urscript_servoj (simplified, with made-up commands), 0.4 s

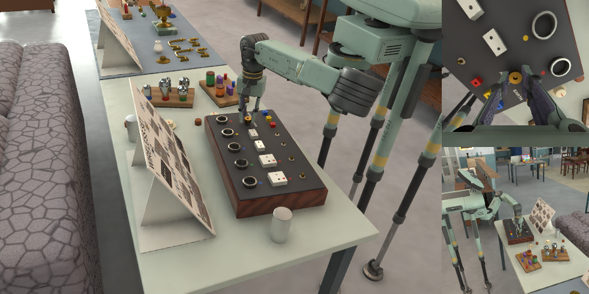R joints -59 109 74 139 65 85 -133, 511 -80 102, 0 0 -100, 78 -62 0, 23. Torso joints 615. Base. Camera 966 831 727, -29 -75 -60, -94 34 3
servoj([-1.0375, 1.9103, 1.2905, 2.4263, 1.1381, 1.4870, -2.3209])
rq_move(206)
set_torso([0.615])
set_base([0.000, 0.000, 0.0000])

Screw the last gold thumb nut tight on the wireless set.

servoj([-0.9899, 1.7638, 1.2451, 2.4308, 1.2016, 1.6277, -1.5382])
rq_move(220)
set_base([0.000, 0.000, -0.0001])
